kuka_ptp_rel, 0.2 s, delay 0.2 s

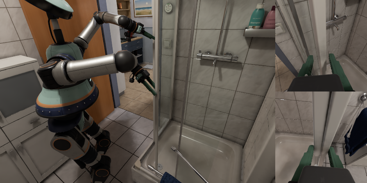R joints 99 13 -110 99 -121 103 -50, 513 -138 1003, 53 -53 -66, -71 -71 0, 33. L joints 138 31 -117 104 -111 75 -89, 576 180 1252, 83 24 -50, 29 -96 2, 36. Torso joints 376. Camera 303 -842 1408, 13 87 -48, 98 -18 -6

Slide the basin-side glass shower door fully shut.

R: PTP_REL {A1 4.53, A2 -7.86, A3 -2.57, A4 0.33, A5 8.12, A6 -2.17, A7 6.60}
R: GRIP(0.0)
L: PTP_REL {A1 -0.04, A2 5.68, A3 0.32, A4 1.47, A5 1.20, A6 -6.82, A7 -8.97}
